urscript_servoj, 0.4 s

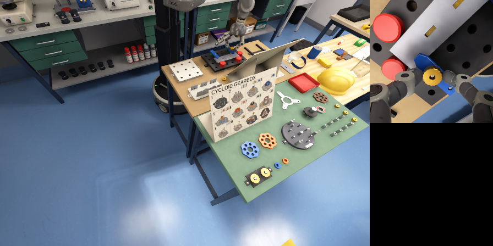R joints 11 44 23 121 -50 27 -156, 500 66 906, 0 -1 -100, -96 -27 0, 29, tips 0 -26 176, 30 124 157, 0 27 178, -30 125 157. Torso joints 892. Base. Camera 852 -1098 1588, -29 45 -84, 81 59 4
servoj([0.1987, 0.7616, 0.3952, 2.1097, -0.8713, 0.4738, -2.7302])
rq_move(206)
set_thumb([0.000, -0.026, 0.176])
set_index([0.030, 0.124, 0.157])
set_middle([0.000, 0.027, 0.178])
set_ring([-0.030, 0.125, 0.157])
set_torso([0.892])
set_base([0.000, 0.000, 0.0000])

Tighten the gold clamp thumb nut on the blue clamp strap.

rq_move(237)
set_thumb([0.000, -0.012, 0.171])
set_index([0.030, 0.116, 0.164])
set_middle([0.000, 0.004, 0.170])
set_ring([-0.030, 0.115, 0.164])
set_base([0.000, 0.000, 0.0004])
